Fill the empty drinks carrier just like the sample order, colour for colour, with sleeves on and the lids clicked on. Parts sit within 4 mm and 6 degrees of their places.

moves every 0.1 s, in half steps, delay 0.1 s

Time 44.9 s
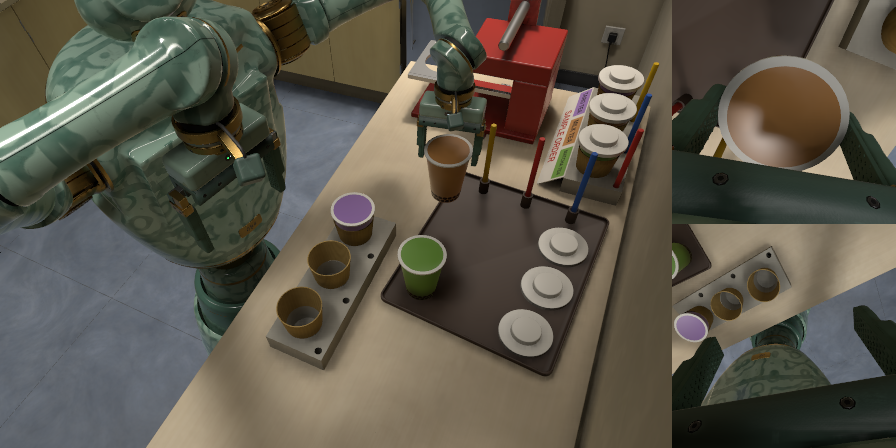C549 R457619353499600500434499425110e393582326 L530677433498600491404501529091e529618508

L408478448499478502500
L408478448499480502500
L406478448500480500500
L406478448500478500500e512472408
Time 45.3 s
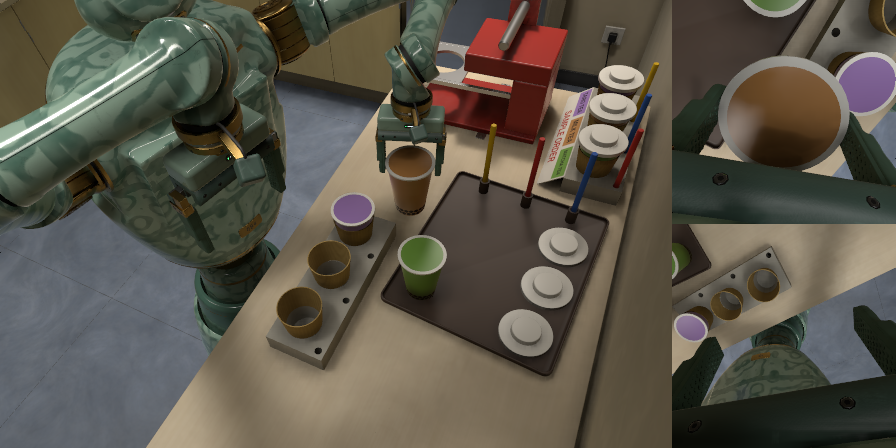C549 R457619353499600500434499425110e393582326 L511673422499600491401500514091e533614493

L406480448499480502500e506472402
L406478448498480501500
L408480448498478501500
L406486448500478500500
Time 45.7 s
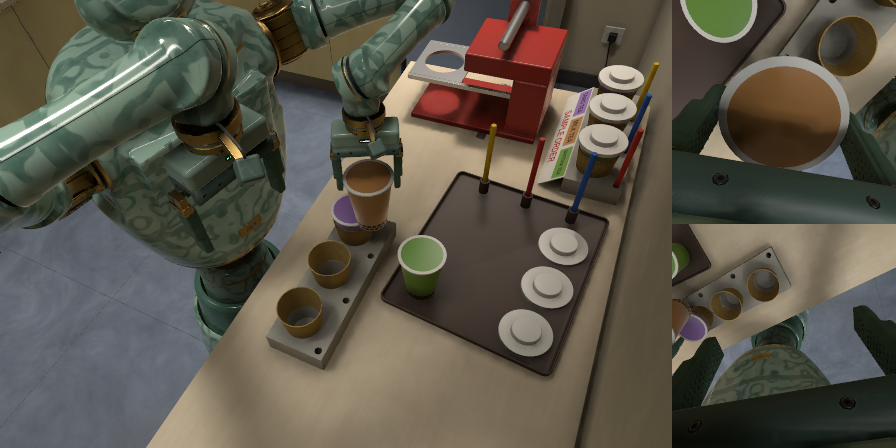C549 R457619353499600500434499425110e393582326 L492669411501600490400500498091e533609471

L410498451500478500500
L431522463499478502500
L454542477499478502500
L478542490499484502500
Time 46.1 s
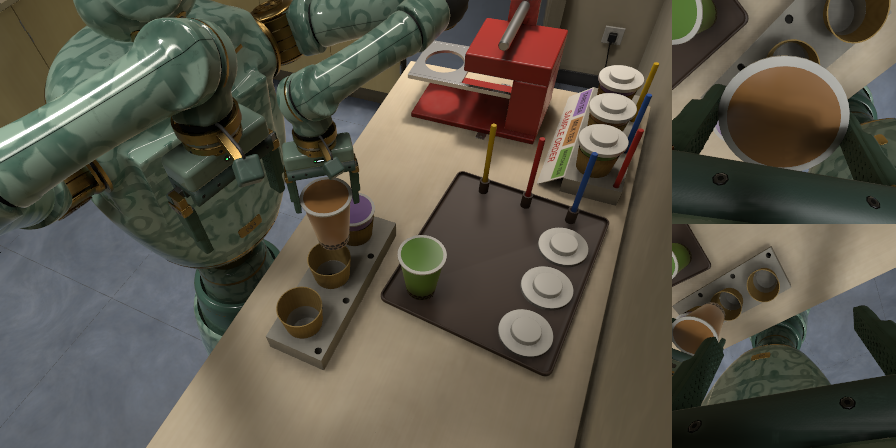C549 R456619352500600500434500425110e393582326 L475671401502600491402500481091e529611451

L491530495498492501500
L496516499500496500500
hold
hold
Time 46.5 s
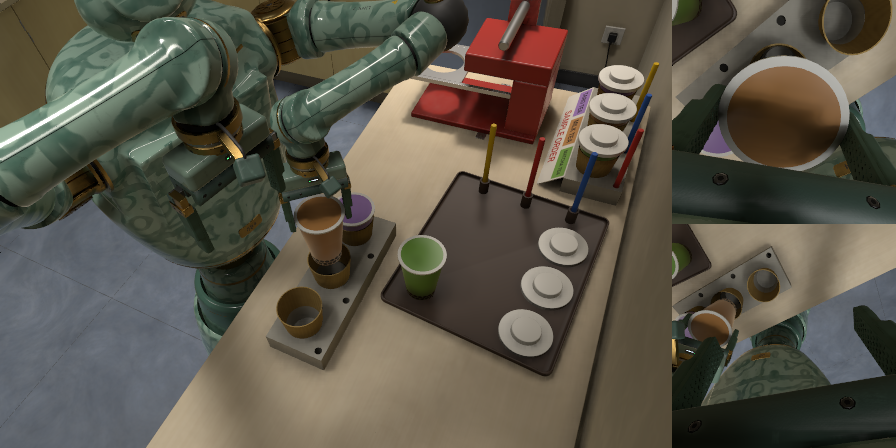C549 R457619353500600500434499425110e393582326 L474678400503600491403500475091e529614449

hold
L501514502
L501534502
L501554502
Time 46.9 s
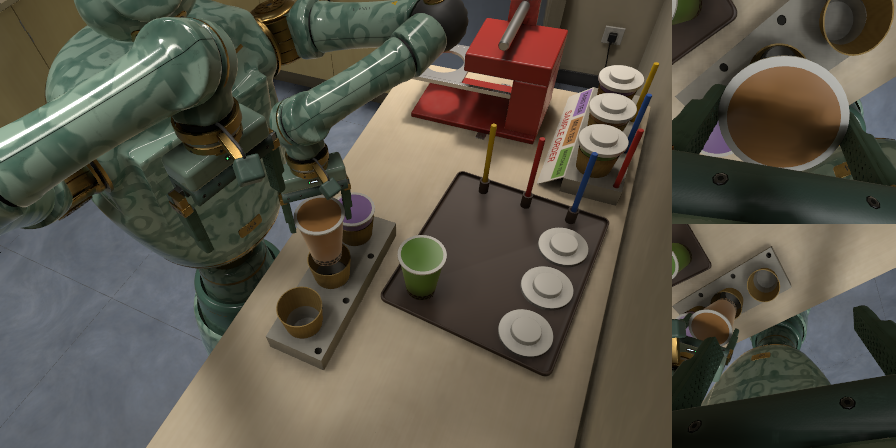C549 R457619353500600500434499425110e393582326 L474679400502600491403500475091e529615449

L499566502
L498570501
L498566501
L497556503
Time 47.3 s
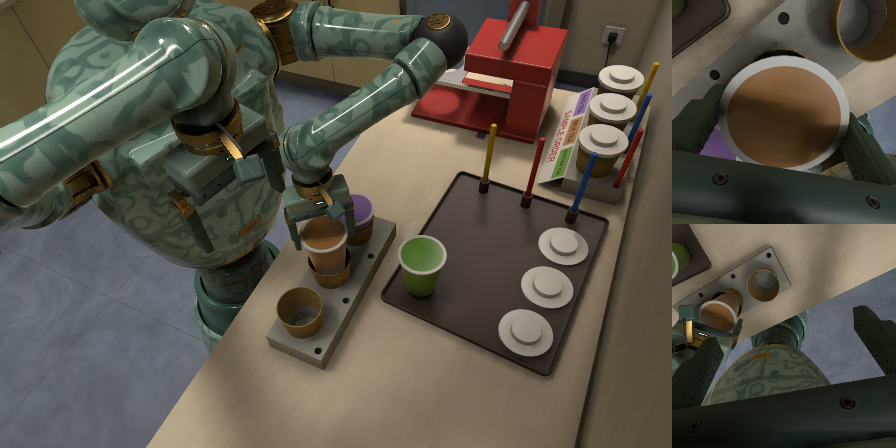C549 R457619353500600500434499425110e393582326 L474695400503600491403500475091e529626446

L497548503
L498536501
L499524502
L499508502
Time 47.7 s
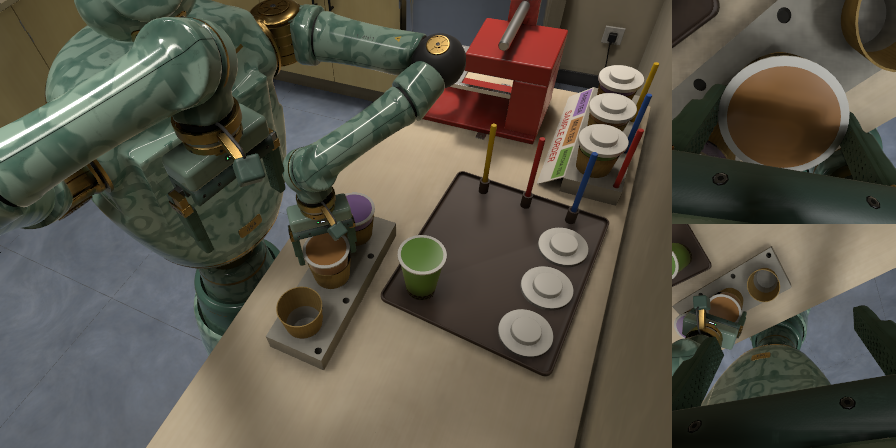C549 R457619353500600500434499425110e393582326 L474705400503600491403500475091e529631445

L499500502
hold
hold
L498500499500500500513
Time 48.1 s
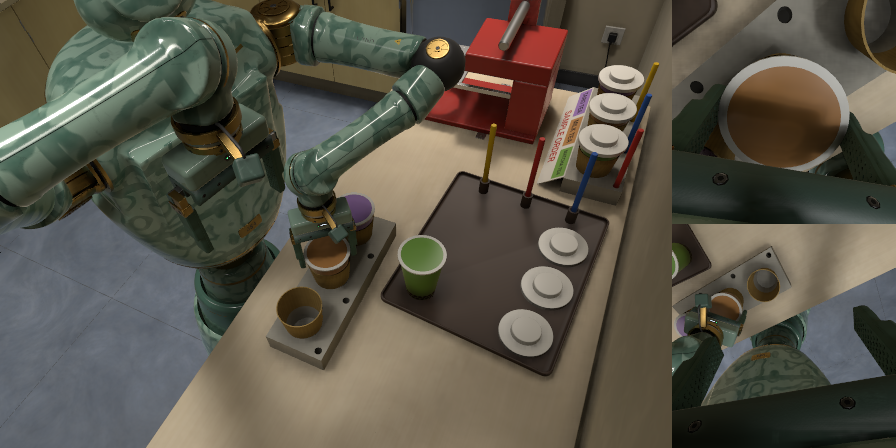C549 R457619353500600500434499425110e393582326 L474706400503600491403500475091e529632446

hold
hold
hold
L499488502
L501468502500498500500
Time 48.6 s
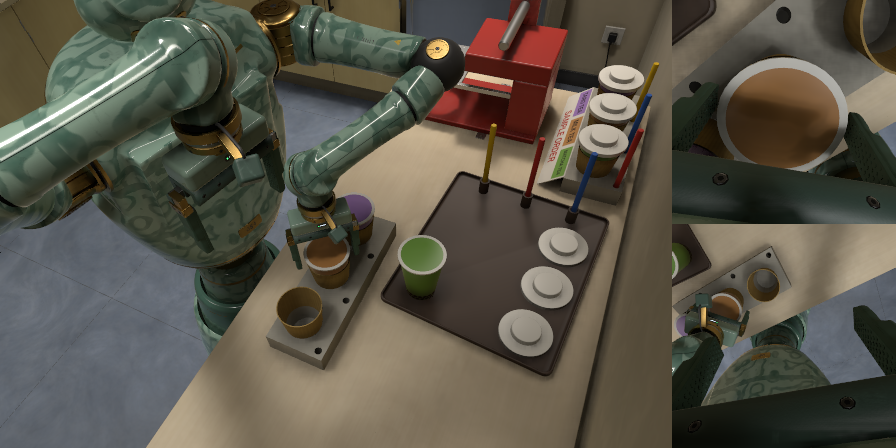C549 R457619353500600500434499425110e393582326 L474706400503600491403500475104e529632445

L511444499500496500500
L528422495500492500500
L556432492500490500506
L586468488500488500500
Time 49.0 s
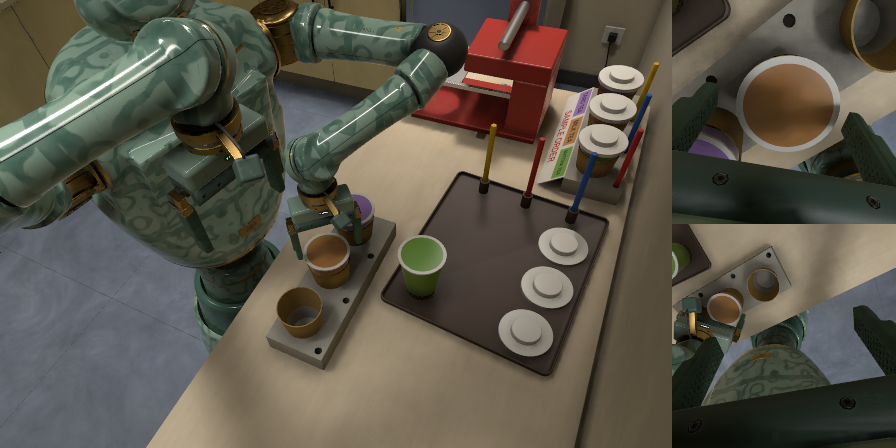C549 R457619353500600500434500425110e393582326 L477695400503600490404500472104e530625449

L606500485500490500500
L612512485501490498500
L610516484501490498500
L607518486501492498500e505500528
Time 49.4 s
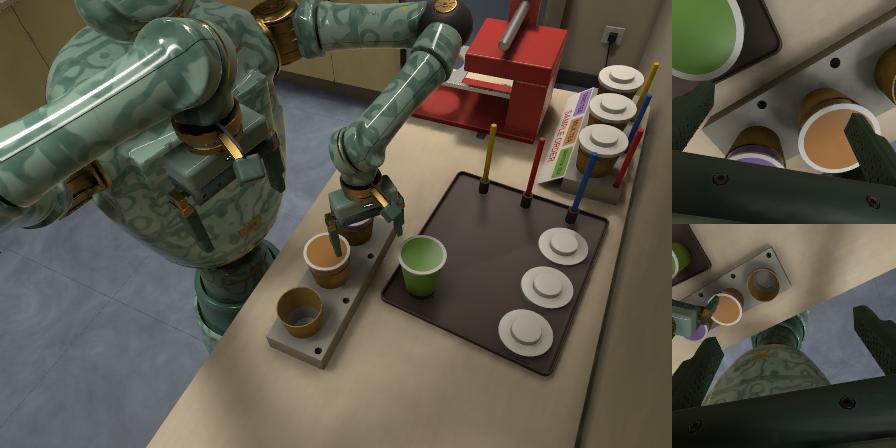C549 R457619353500600500434500425110e393582326 L501693397503600491407500464110e534623463

L592516488501492498500
L569510492
L541506494498496499500
hold
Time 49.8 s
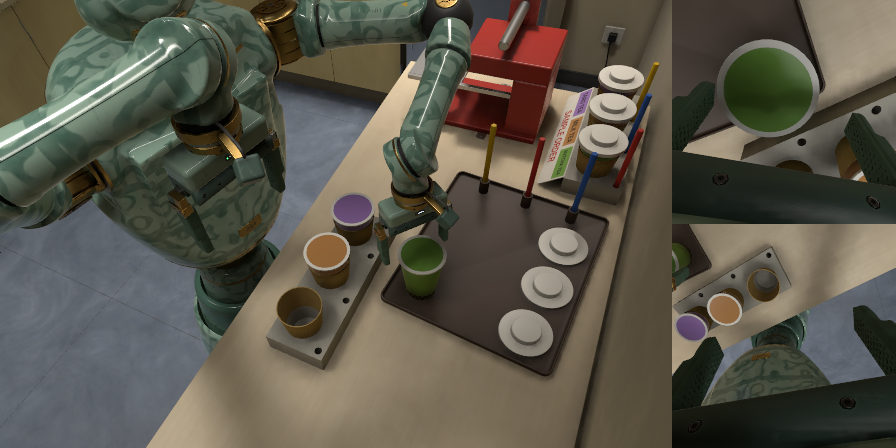C549 R457619353500600500434499425110e393582326 L518695395504600491409500459110e535624467

hold
L499498502501500498500
hold
hold
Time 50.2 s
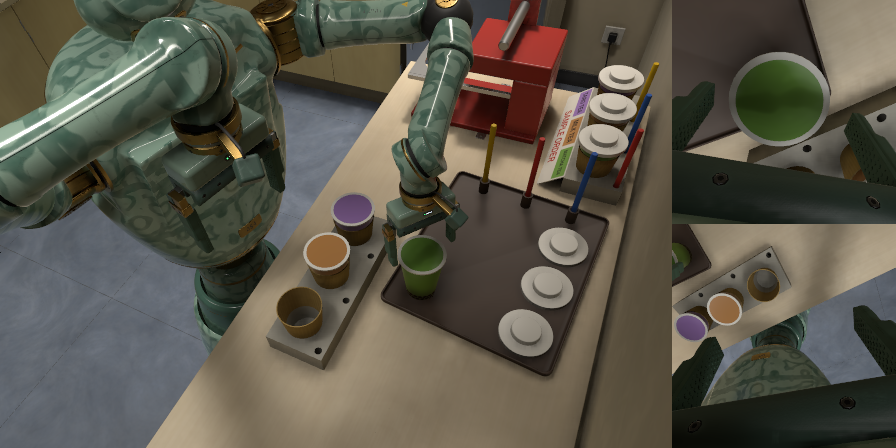C549 R457619353500600500434499425110e393582326 L519696395504599491409500458110e535624467

L499516504
L498530506
L498540506
L499540504
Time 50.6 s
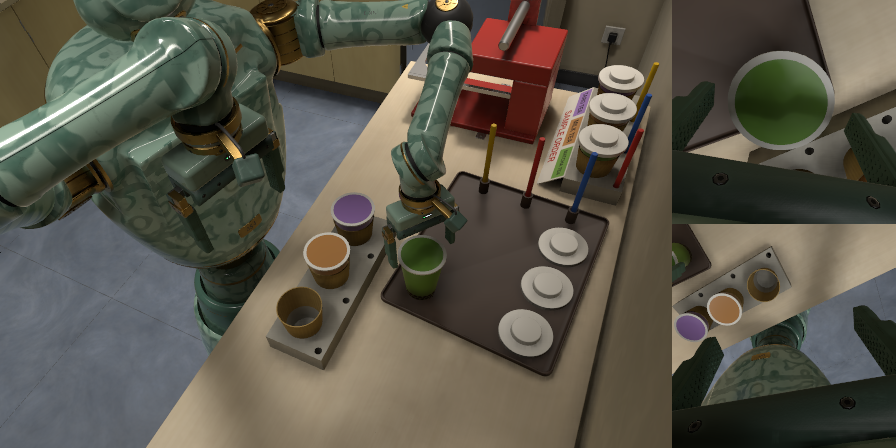C549 R457619353500600500434499425110e393582326 L519700395504599491409500459110e535627467

L499530502
L500516500
L500506500
hold
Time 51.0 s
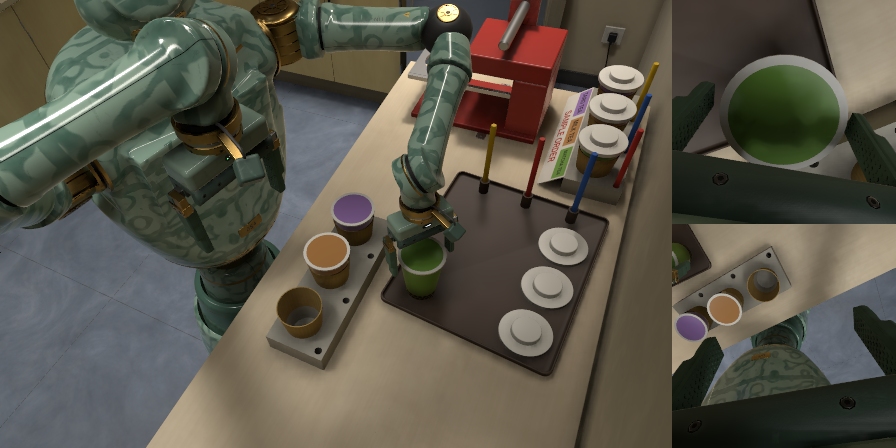C549 R457619353500600500434499425110e393582326 L520706395504600491409500458110e535629466

hold
L498500499500500500477
hold
hold
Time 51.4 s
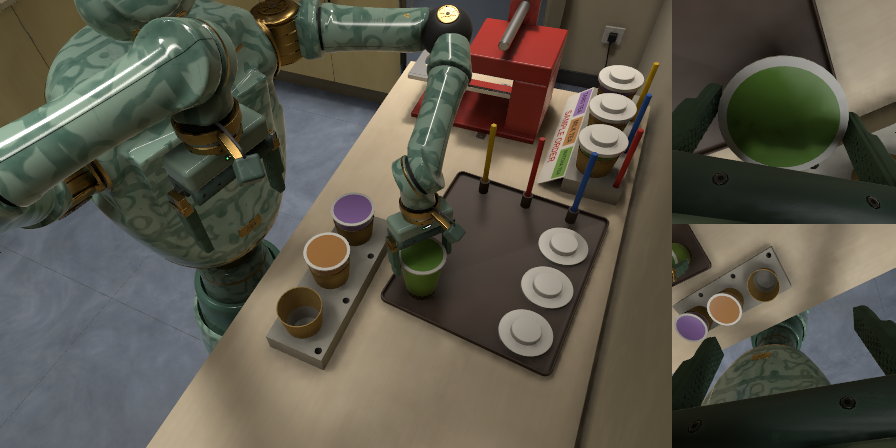C549 R457619353500600500434499425110e393582326 L520706395504599491409500458091e535629466

L499498502
hold
L499498502500500500493
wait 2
R489500489500506500500 L500484500
R476500475500512500500 L498464499
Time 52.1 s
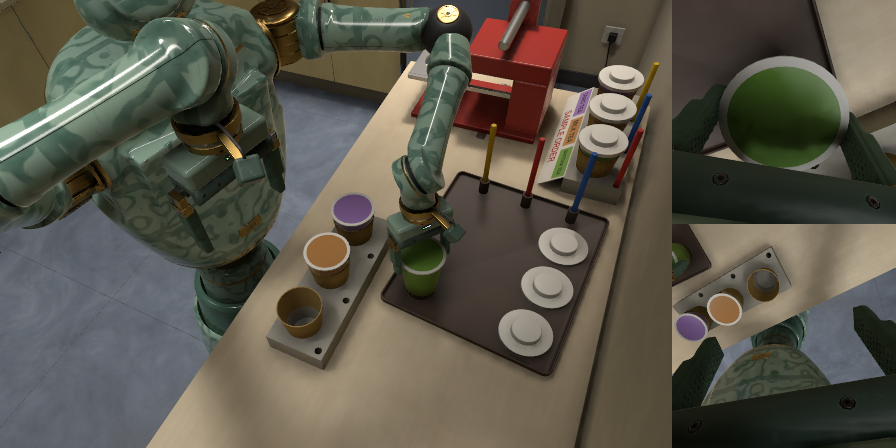C549 R456619352500600500432499426110e392582326 L520705396504600491409500458092e535629466

R458498456500518500500 L492440492
R444498439500524500500 L482422481
R436498431500528500500 L462422463
R434498428498528499500 L445434444
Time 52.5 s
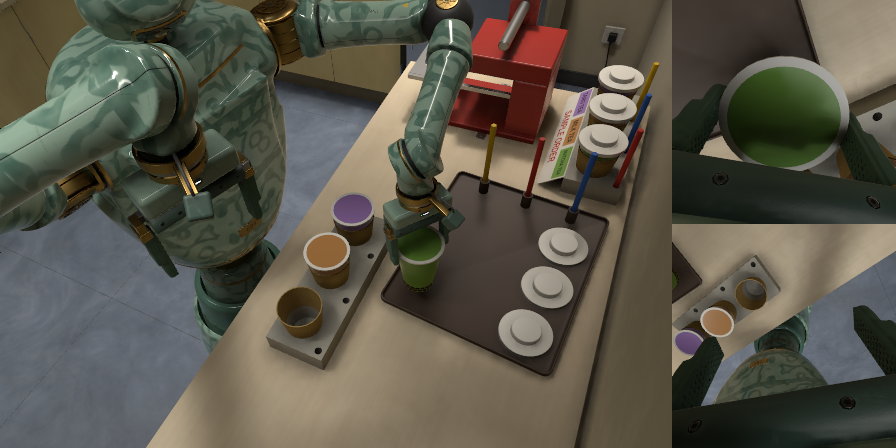C549 R447619342500600500423500436110e383584323 L517693393504600491409500458092e535624466

R436498429498528501500 L431450432
R442498437499526502500 L423462432
R457498453500520500500 L415466440
R469498471498514499500 L407466452
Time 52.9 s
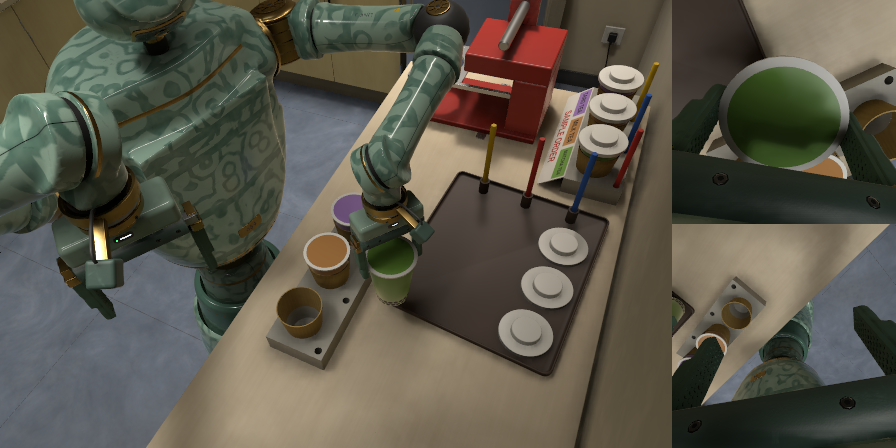C549 R434619327500600501411500454110e367588321 L500683377504600491409500458092e528617446

R483498487 L401464469
R495498497499502502500 L398466485
L395466499
L398468508
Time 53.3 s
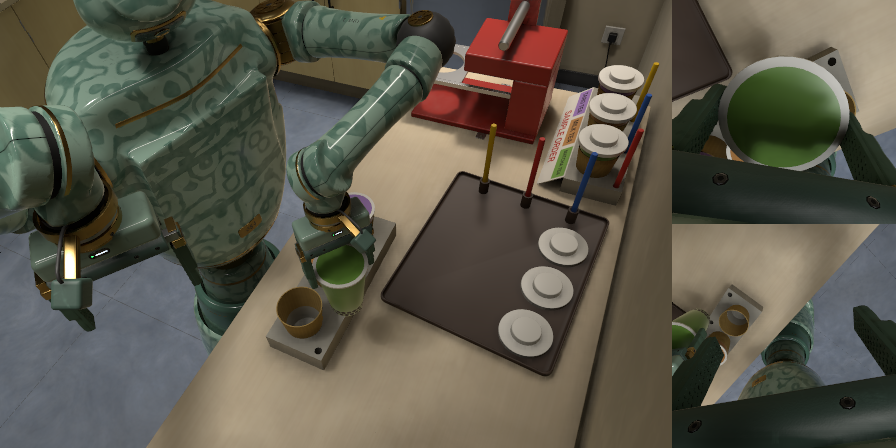C549 R432619324499600500410500457110e365588321 L478676372505599491409501458092e520614433

L408480510
L425496511
L452512508
L481520503
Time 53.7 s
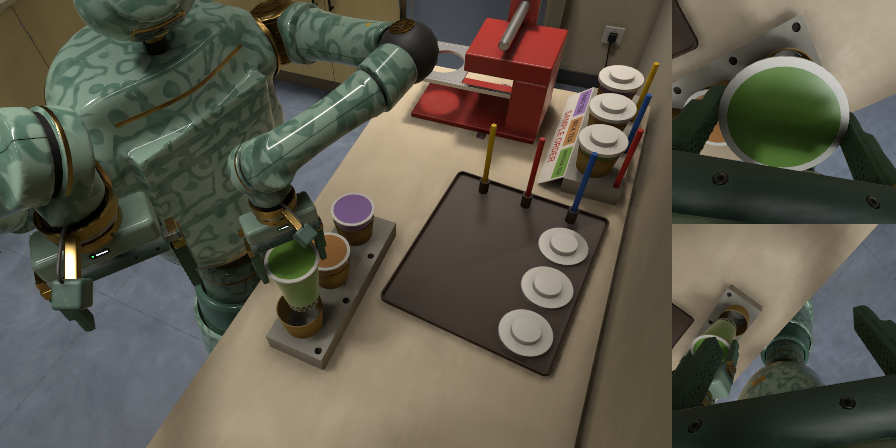C549 R431619324499600500410499457110e365588321 L462675374505599491409501458092e514613425

L496516501499500502500
hold
hold
hold
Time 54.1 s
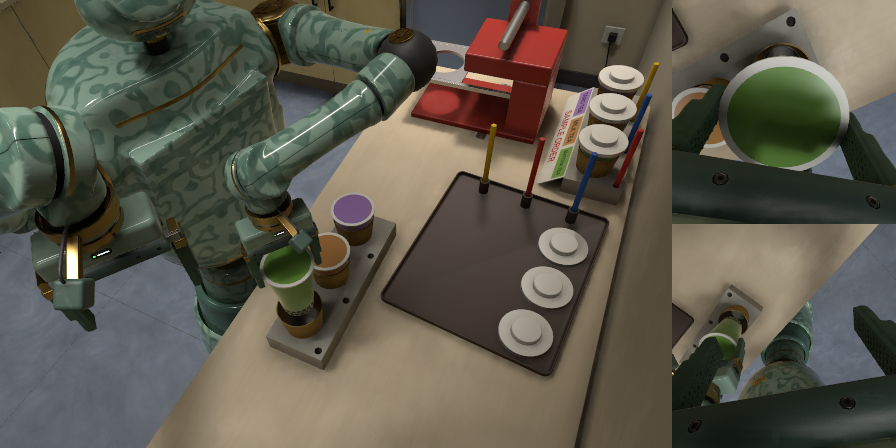C549 R432619324499600500410499457110e365588321 L461678374504600491409500458092e514615425

hold
hold
R499498504
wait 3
L499512502
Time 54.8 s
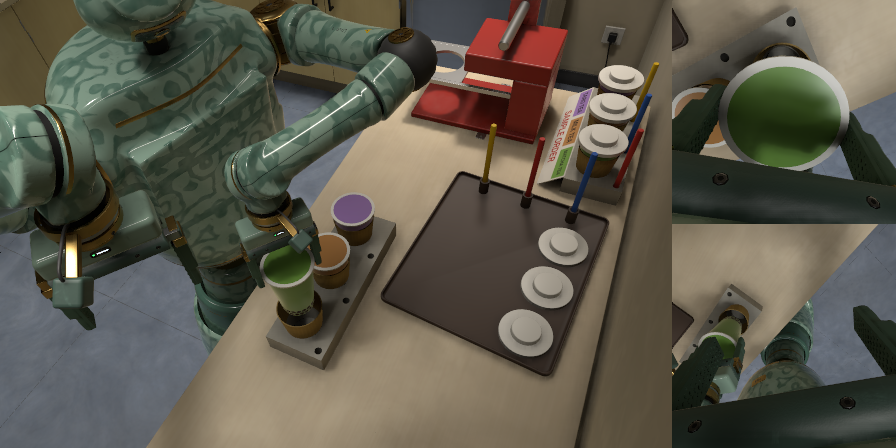C549 R432619325499600500410499457110e365588321 L461678374504600491409500458092e514615425

L499532502
L499554502
L498566501
L497570503
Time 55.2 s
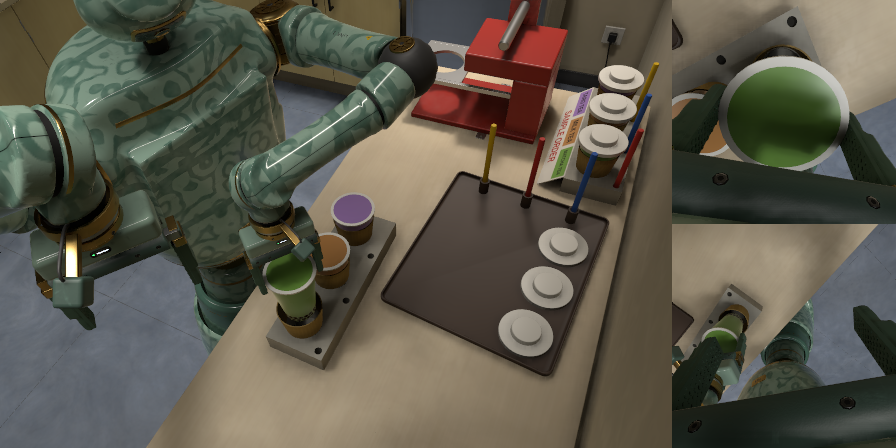C549 R432619325499600500410499457110e365588321 L462687374504600491409500458092e514622423

L497564503
L499556502
L499546502
L499534502
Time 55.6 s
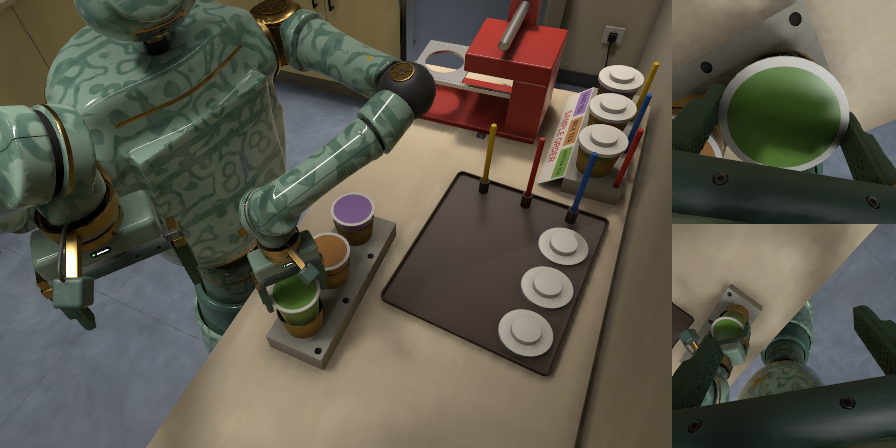C549 R432619325499600500410499457110e365588321 L462701374504600491409500458092e513630422

L498524501
L498510501
hold
hold
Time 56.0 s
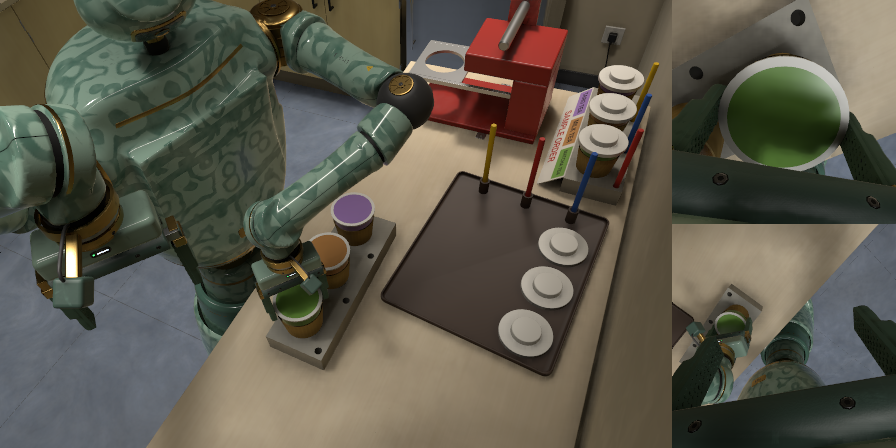C549 R432619325499600500410499457110e365588321 L461706374504600491409500458092e513633422

L499498502500500500512
hold
hold
hold
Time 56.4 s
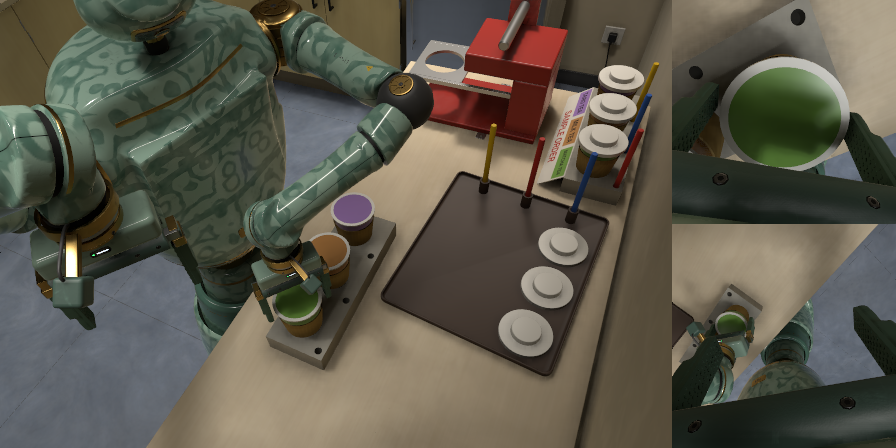C549 R432619325499600500410499457110e365588321 L461706374504600491409500458104e513632422

L500496500
L500478500
L504456501500496500500
L518434509498490499500
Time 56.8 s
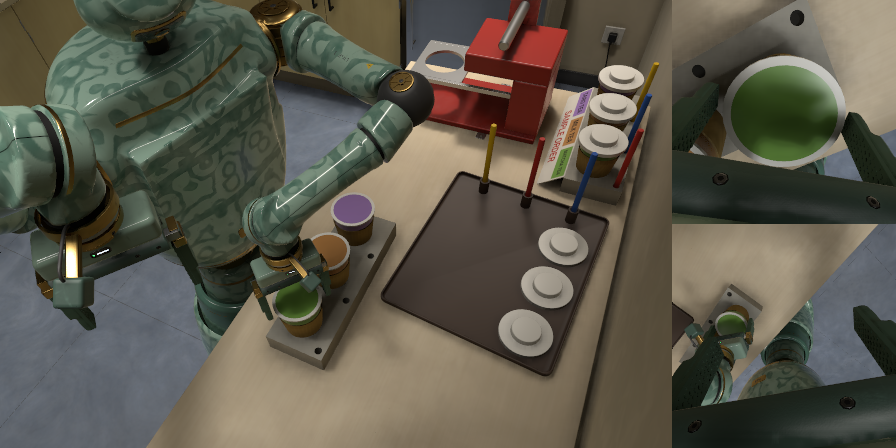C549 R432619325499600500410499457110e365588321 L462701374504600491410500457104e513630423

L538426521499484498470
L565454536499482498500
L588492549499484498500
L597516553501486498500
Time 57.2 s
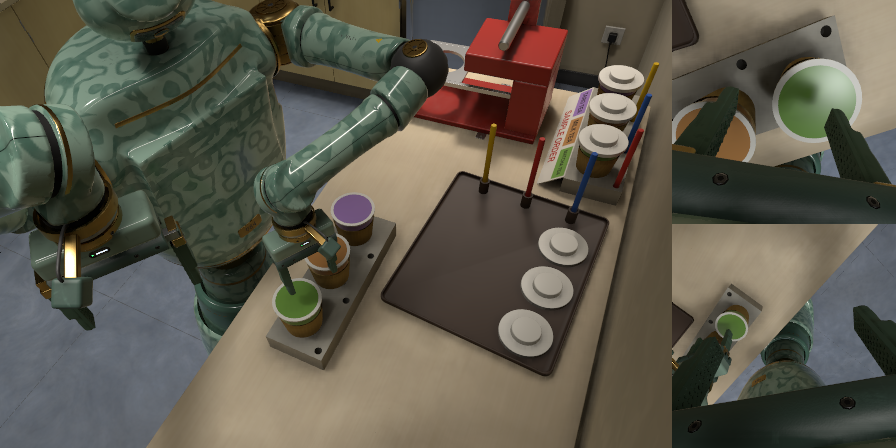C549 R431619325499600500410500457110e365588321 L474692381507599490415500447074e522623434

L599522554501486498500
L597524553499486498500
L597524553499486498500
L600524552499486498500
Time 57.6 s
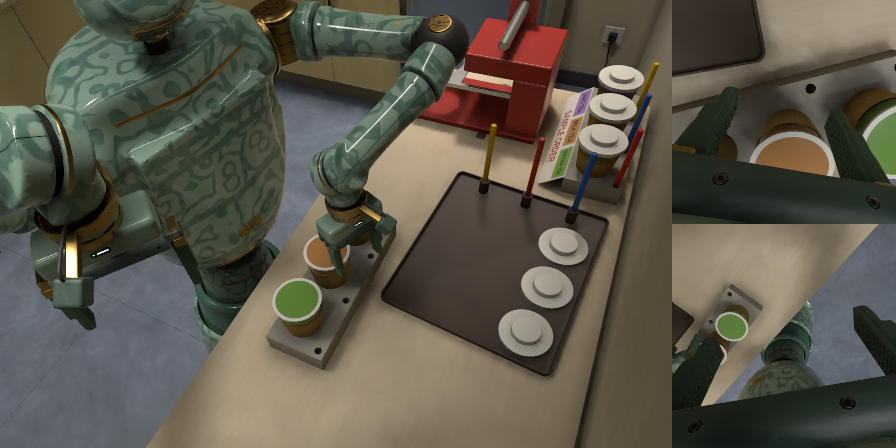C549 R432619325499600500410500457110e365588321 L496697393509599489421500438074e532625454

L600524550501486498500
L602522544501484498500
L603522540499484498500e508504570
L604524536499486498500e504504561
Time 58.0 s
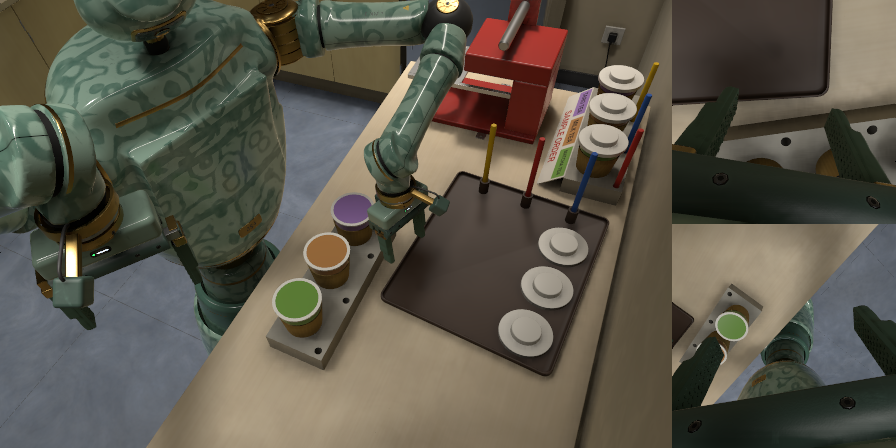C549 R432619325499600500410500457110e365588321 L515701402510599490428500431074e535626468

L605524533499486498500e502508554
L606524529499486496500
L607522525499486496500
L610522521499486498500
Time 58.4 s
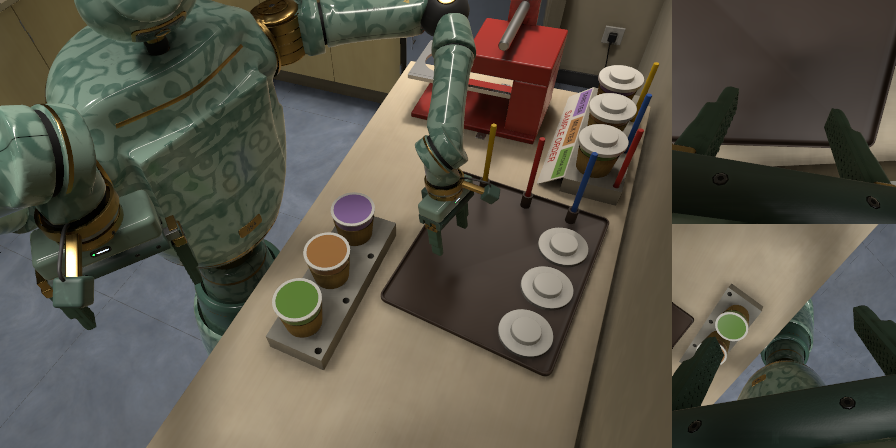C549 R432619325499600500410500457110e365588321 L541707409513599490436501423074e535629482

L609524517499486498500
L611524511499486498500
L609524509499486498500
L610522507499486498500
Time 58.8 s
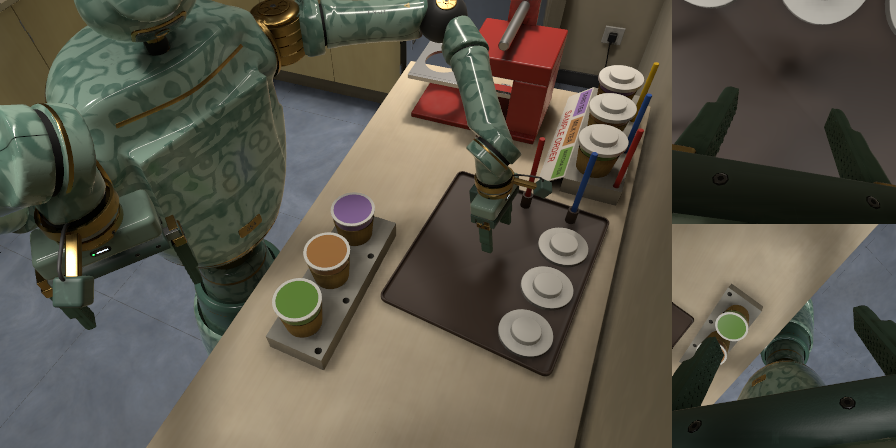C549 R432619325499600500410499457110e365588321 L565713413514599491445500417074e535633481

L610522507497486495500
L608522506499486496500
L602522507499486498500
L578516504499488498500
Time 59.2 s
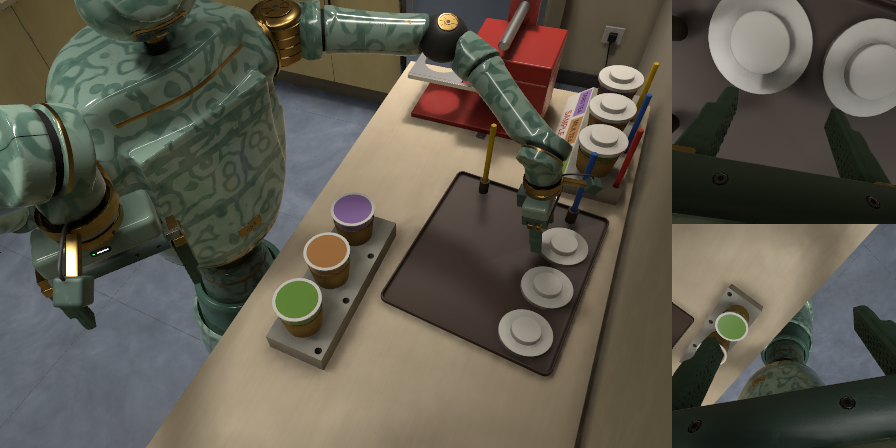C549 R432619325499600500410499457110e365588321 L588718415516598492454500411074e535639471

L551510501
L525504499499496498500
hold
hold
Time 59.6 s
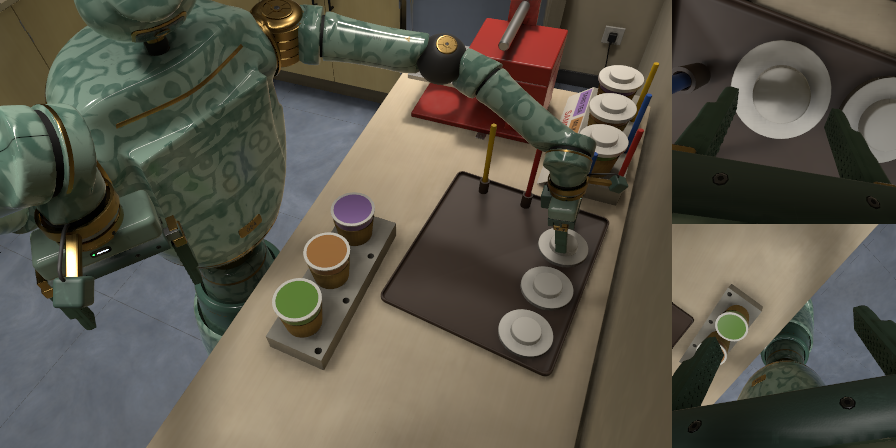C549 R432619325499600500410499457110e365588321 L595719416517598491457500410074e533643465

L501498498
hold
hold
hold
hold
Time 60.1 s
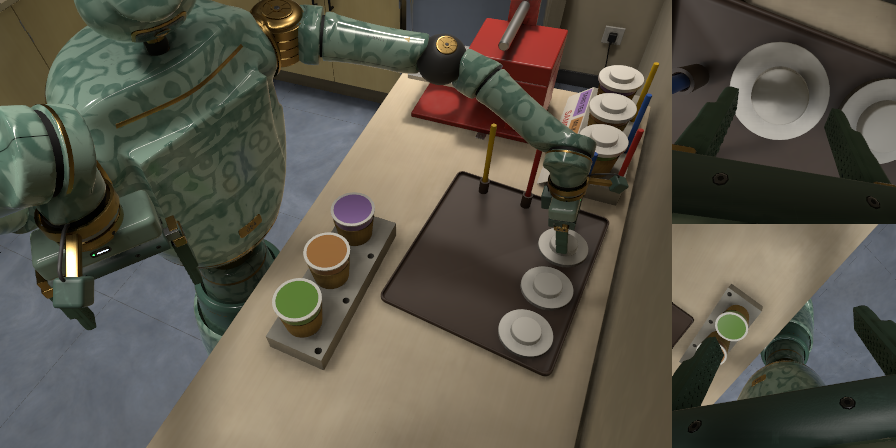C549 R432619325499600500410499457110e365588321 L595719416518598491457500410074e533643464

L504512501
L508526502
L504534501
L502534501
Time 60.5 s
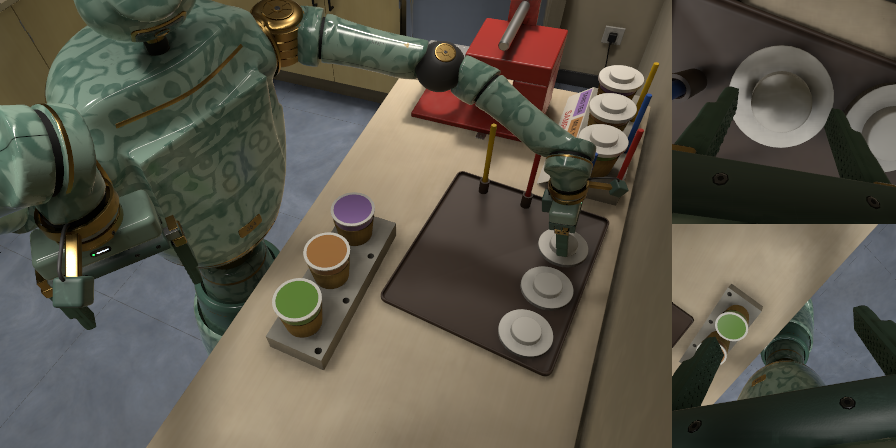C549 R432619325499600500410499457110e365588321 L596724416518598491457500410074e532646461

L500524500
L500514500
hold
hold
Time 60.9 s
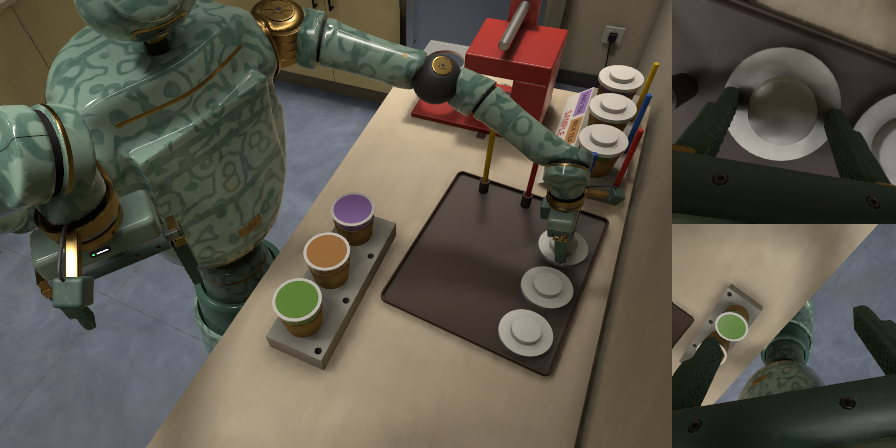C549 R431619325499600500410499457110e365588321 L597727416518598491457500410074e530649458

hold
L499502502500500500476
hold
hold
hold
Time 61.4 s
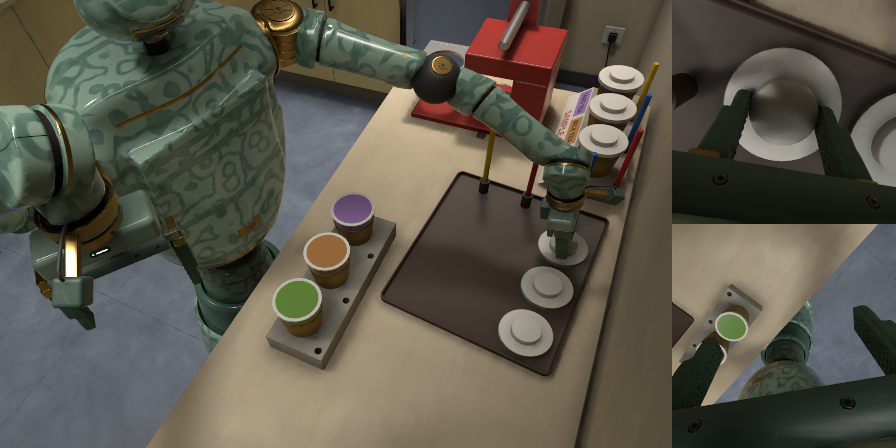C549 R431619325499600500410499457110e365588321 L597727415518598491457499410054e531649459

hold
L499502502502500501495
hold
hold
L499482502
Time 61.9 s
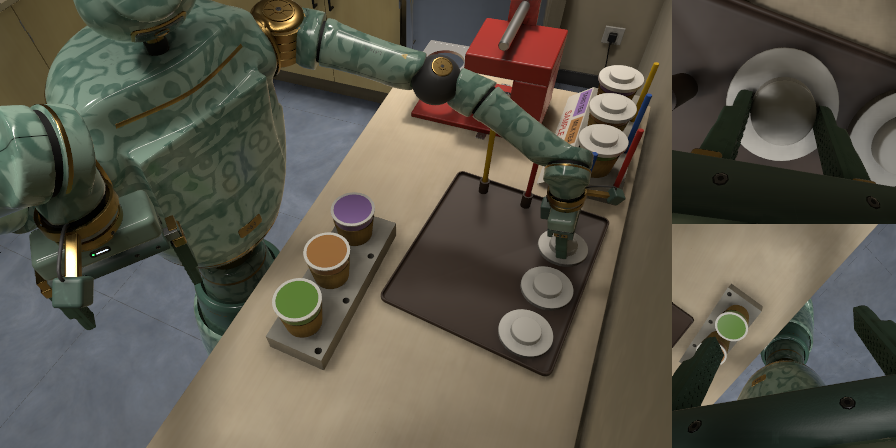C549 R432619325499600500410499457110e365588321 L597727415517598491457500410052e530649458

L496460501501500498508
L482434499
L459420499
L430430500
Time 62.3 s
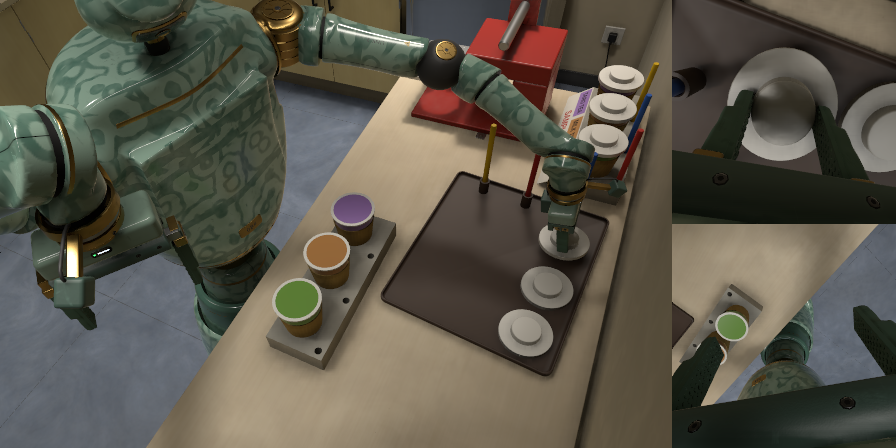C549 R432619325499600500410499457110e365588321 L594717415519598492457500410051e535639469

L409452498
L397466497
L393472498
L391474497e499470533
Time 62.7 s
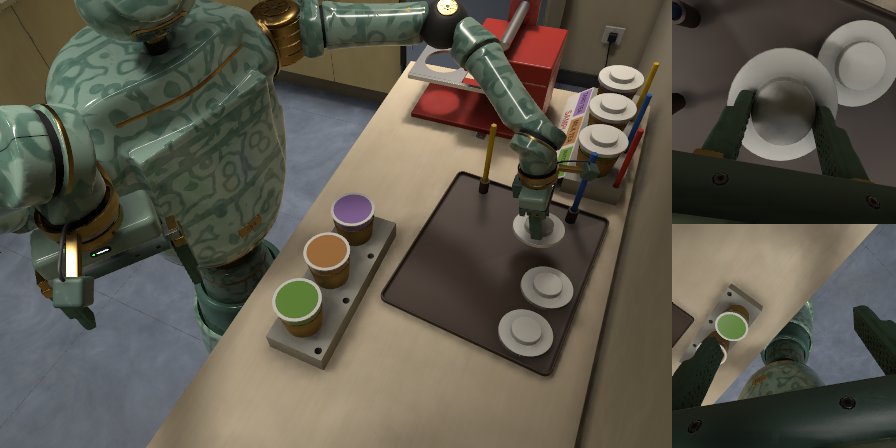C549 R432619325499600500410499457110e365588321 L574707415519598491457500410051e535630482

L391474497
L393474496
L393474496
L391476497499500502500
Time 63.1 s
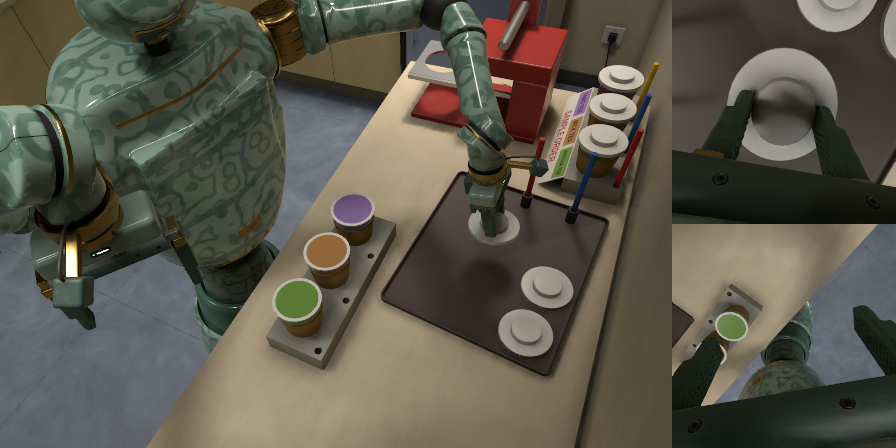C549 R432619325499600500410499457110e365588321 L554703414519598492457501410051e535627486

L393476498
L393474496
L391474496
L391474496
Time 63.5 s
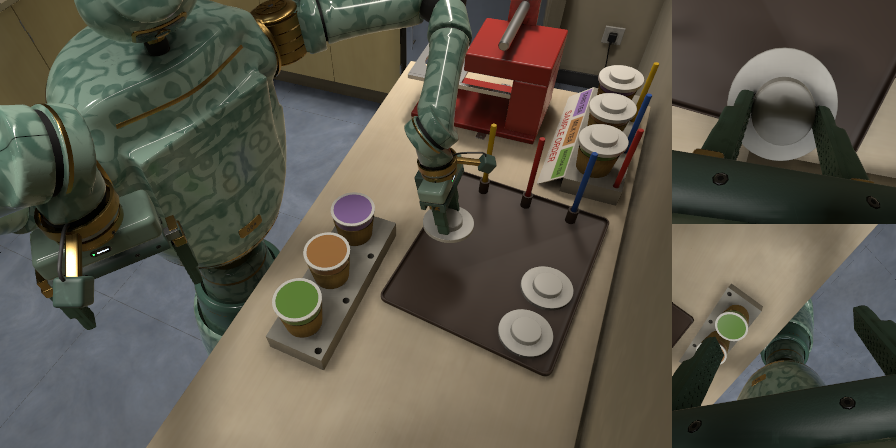C549 R432619325499600500410499457110e365588321 L529697413519598491457500410051e535624484

L393476496
L391476496e501484444
L391474496e496482431
L391474497e494486424
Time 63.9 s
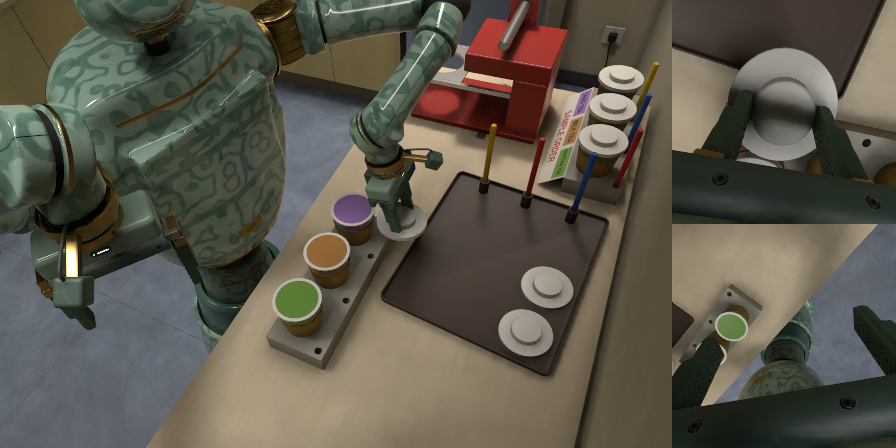C549 R432618325499600500410499457110e365588321 L506692412519598491457500410051e535620472

L391476497501500502500e485492411
L395484497e481498408
L404494497e474504406
L435512497
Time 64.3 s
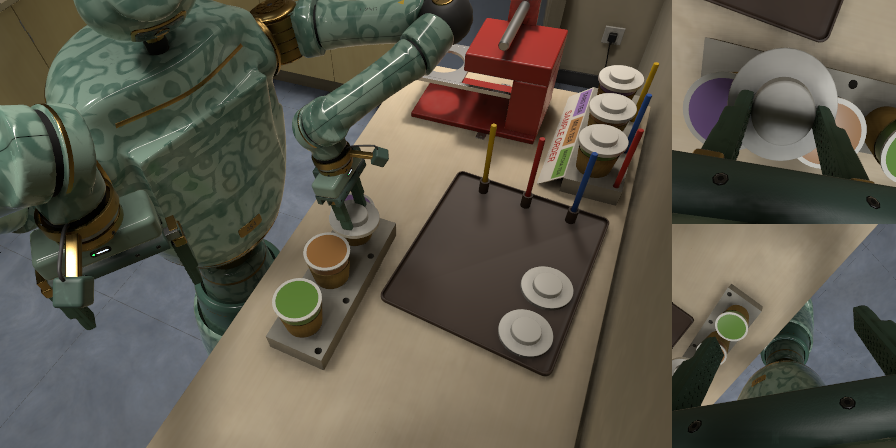C549 R432619325499600500410499457110e365588321 L484688411519598492457500410051e531619452

L467526499
L489520501
L498508501
hold
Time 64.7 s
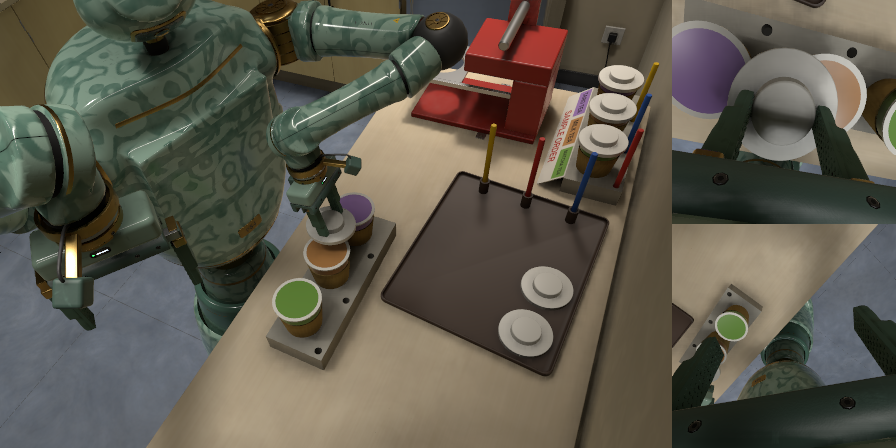C549 R432619325499600500410499457110e365588321 L477692411518598492457501410051e529623447

hold
L494502484
L490506466499500502500
L487508457
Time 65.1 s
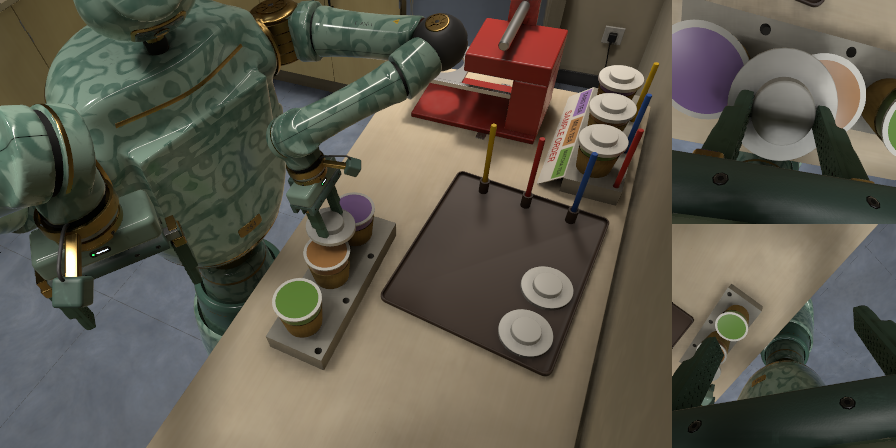C549 R432619325499600500410499457110e365588321 L477692409518598492457500410051e529623446

L487510457
L491514471500500500500
L495516486500500500490
L499516498
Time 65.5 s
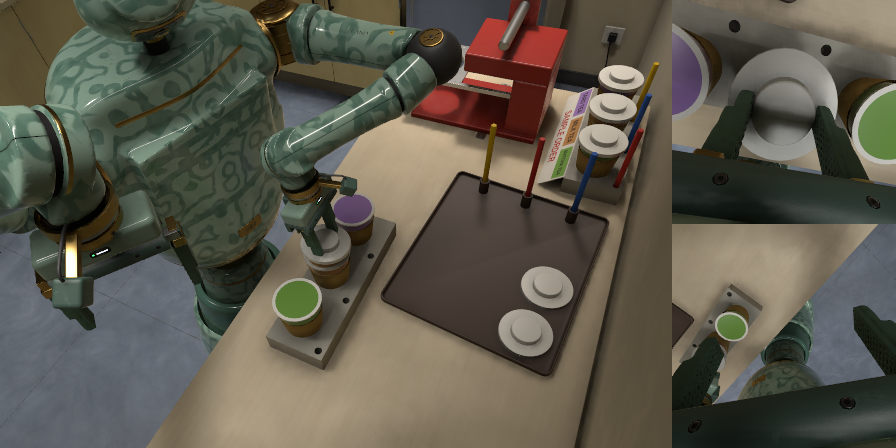C549 R432619325499600500410499457110e365588321 L475695400517598492457501410050e526626439

L500518500500500500510
L500520500
L498514501
L500498500500500500490
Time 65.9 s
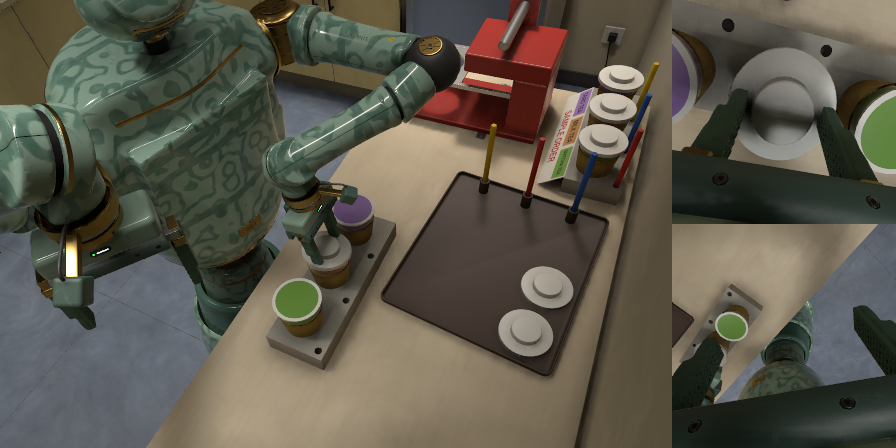C549 R432619325499600500410499457110e365588321 L475698400517598492457501410060e525627439

hold
hold
L499500502
hold
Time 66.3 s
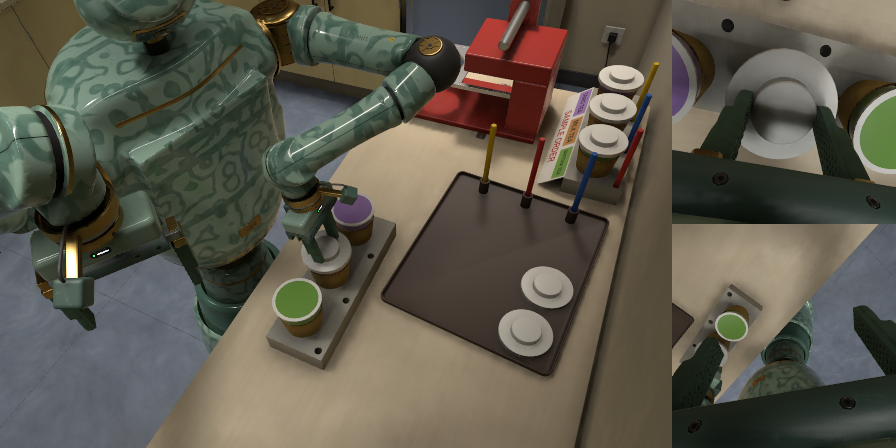C549 R432619325499600500410499457110e365588321 L475698400517598492457501410052e525627439

L499500502500500500497
L499500504
L499502504
L499512504
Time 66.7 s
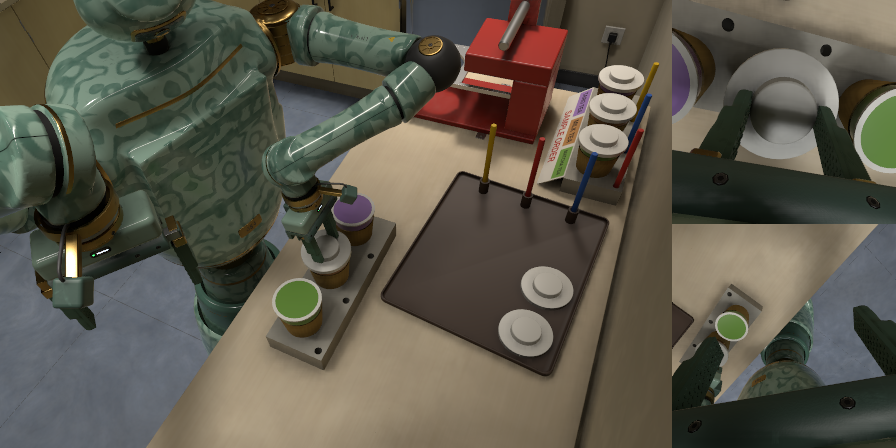C549 R432619325499600500410499457110e365588321 L474698400517598492457500410053e526628439

L498522501
L499530502502500501504
L498532501
L498530501
